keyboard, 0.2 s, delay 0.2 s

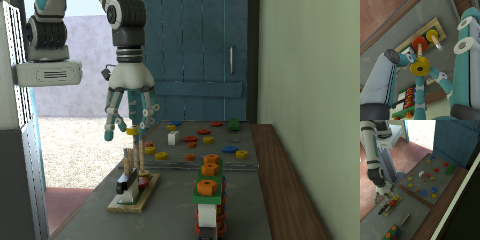R -114 182 770, 0 100 0, 99 0 -15, 33, tips 0 -24 146, 99 -33 140, 15 21 147, -15 20 147, -90 -29 144. Base. Camera 358, -1 22 98, 100 3 0

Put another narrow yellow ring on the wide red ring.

> f13 x14
